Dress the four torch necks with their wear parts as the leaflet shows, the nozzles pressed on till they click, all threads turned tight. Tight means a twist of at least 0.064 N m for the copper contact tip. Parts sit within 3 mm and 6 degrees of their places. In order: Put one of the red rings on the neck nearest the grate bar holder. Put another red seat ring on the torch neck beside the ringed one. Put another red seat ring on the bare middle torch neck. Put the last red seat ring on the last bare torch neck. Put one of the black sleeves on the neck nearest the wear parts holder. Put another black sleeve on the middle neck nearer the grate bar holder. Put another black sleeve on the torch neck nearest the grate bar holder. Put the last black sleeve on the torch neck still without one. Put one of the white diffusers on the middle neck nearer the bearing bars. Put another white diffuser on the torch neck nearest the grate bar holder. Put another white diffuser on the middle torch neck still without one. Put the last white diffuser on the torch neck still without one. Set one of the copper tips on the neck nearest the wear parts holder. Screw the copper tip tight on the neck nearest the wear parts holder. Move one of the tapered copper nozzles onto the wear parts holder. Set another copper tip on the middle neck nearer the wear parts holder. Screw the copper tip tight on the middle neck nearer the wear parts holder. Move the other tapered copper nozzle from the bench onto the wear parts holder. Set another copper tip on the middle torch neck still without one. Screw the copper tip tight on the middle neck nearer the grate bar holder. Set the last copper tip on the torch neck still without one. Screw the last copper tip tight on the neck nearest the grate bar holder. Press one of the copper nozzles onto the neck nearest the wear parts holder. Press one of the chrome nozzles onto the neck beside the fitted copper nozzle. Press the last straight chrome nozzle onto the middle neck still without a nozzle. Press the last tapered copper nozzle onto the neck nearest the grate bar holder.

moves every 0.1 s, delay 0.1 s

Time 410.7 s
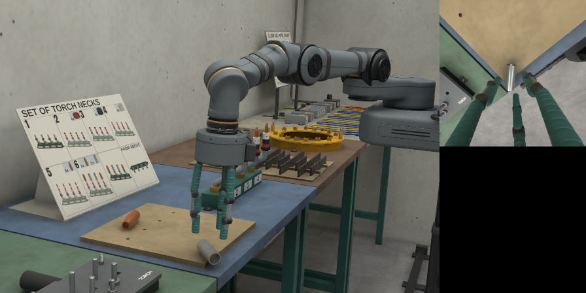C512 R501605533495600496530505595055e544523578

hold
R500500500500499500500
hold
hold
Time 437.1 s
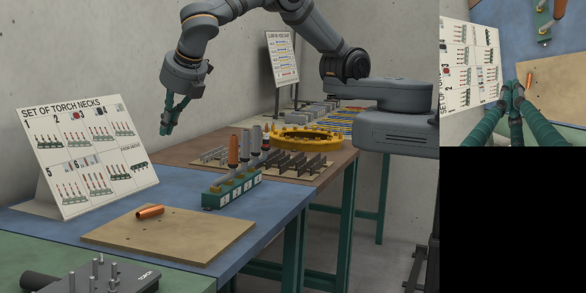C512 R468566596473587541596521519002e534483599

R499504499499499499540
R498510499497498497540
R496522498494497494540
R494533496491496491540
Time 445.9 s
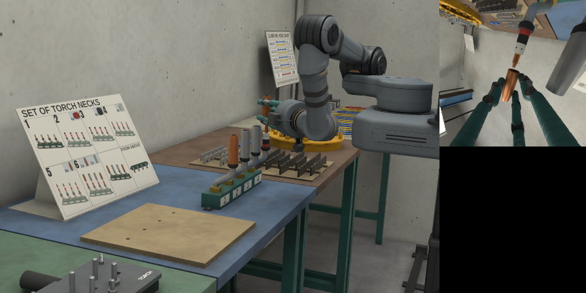C512 R534564682459500591455587479038e557506604

hold
hold
R502507500501500501500
R504514500501500502500
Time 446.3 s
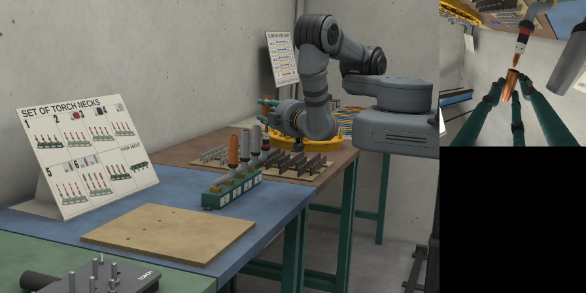C512 R534564682459500591455587479038e557506604

R503519500501500502500
R501521500
R500517500
R500512500
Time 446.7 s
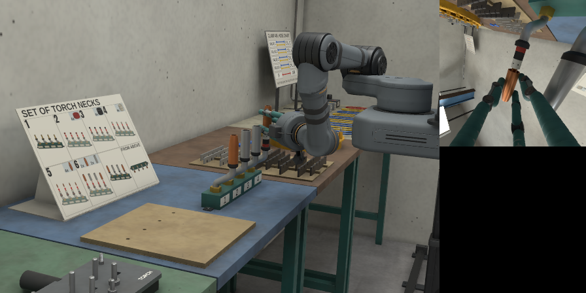C512 R535572682459498591452586481038e556516601

R500506500
hold
hold
R500506500
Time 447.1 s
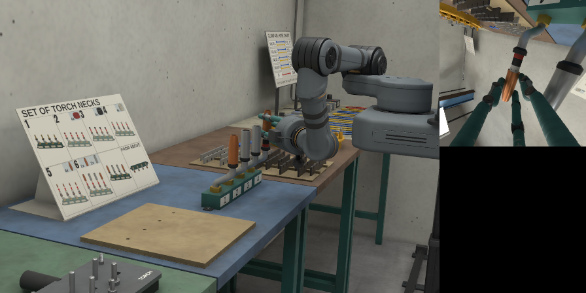C512 R535575682459498591453586480038e556519601

R500512500
R500515500
R500516500
R500516499
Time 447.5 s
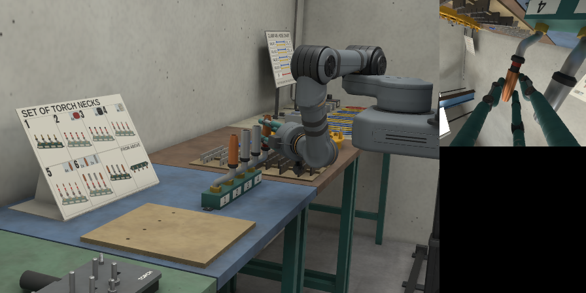C512 R536579682459497591452586481038e555524601

R499515500
R499514500
R499512499
R499509499
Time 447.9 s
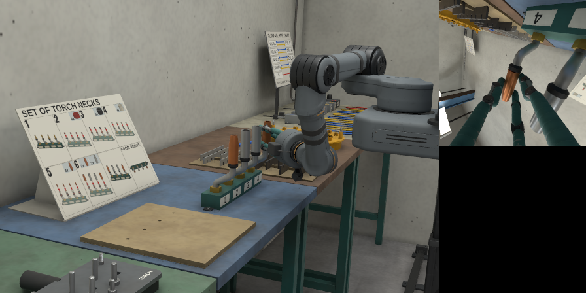C512 R536584682459496591452586482038e555530600

hold
hold
R499504499
R499502499
R499500499
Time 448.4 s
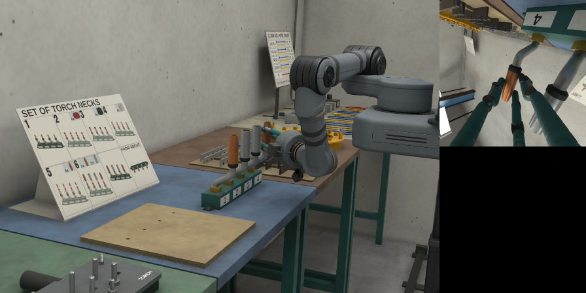C512 R536584682459496591452586482038e555530600

R500498499
R500497499
hold
hold
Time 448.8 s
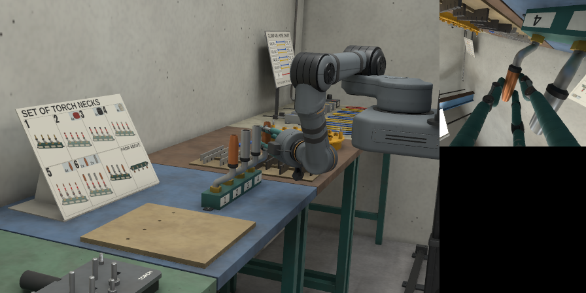C512 R536584682459499591453586480038e555528600

hold
hold
R500499499
R500500499501500501517
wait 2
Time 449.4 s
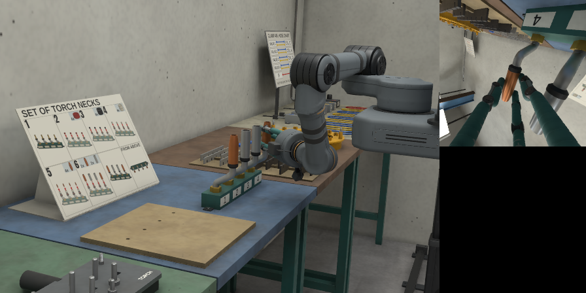C512 R536584682459498591452586480040e555529600

hold
hold
hold
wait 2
R503497494
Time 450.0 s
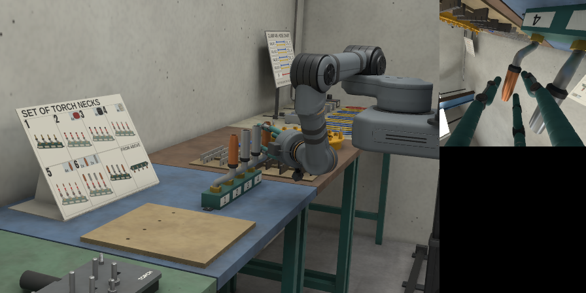C512 R536584682459498591452586481055e555529600

R506493488
R508486482
R509480480
R507470486e515465495
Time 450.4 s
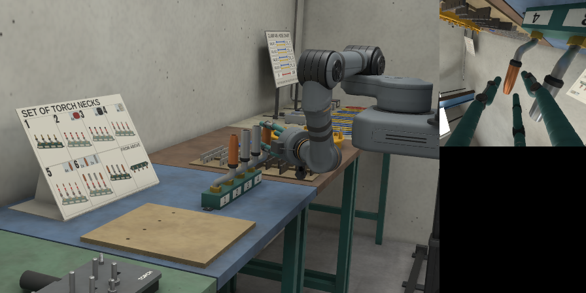C512 R538580677458498591453586480055e560525596

R503460493
R502452498
R501449499500500501540
R501449498501500501540
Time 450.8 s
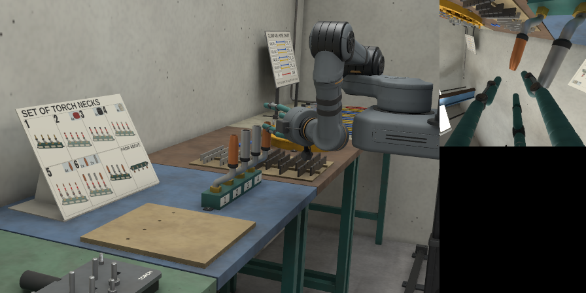C512 R540564673459499591453586480055e565507596

R501450498502500501540
R501457498502500501540e511461522
R501466499501500501540e513471525
R501476500501500501540e509481518
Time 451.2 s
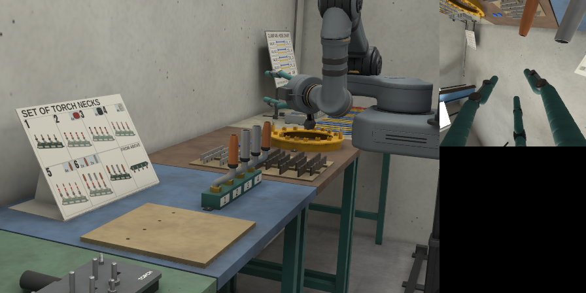C512 R540544672458500591453586479075e570485604

R500485500502500501540e504491509
R499493499502500501535e501499502
R499498499e500502499
hold
